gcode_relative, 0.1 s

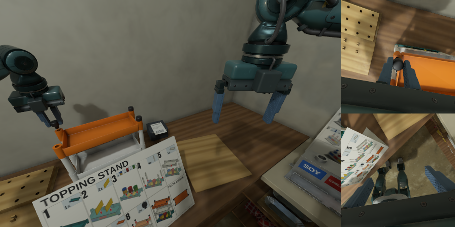R 383 -163 1264, 0 0 -100, 0 -100 0, 110. L 501 405 1168, 14 9 -99, 50 -86 -1, 22. Base. Camera 119 0 1431, 86 1 -51, 1 -100 0

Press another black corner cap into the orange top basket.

T2 G91 G1 X0.9 Y0.0 Z-2.9 A0.0 B0.0 C0.0 S0.0
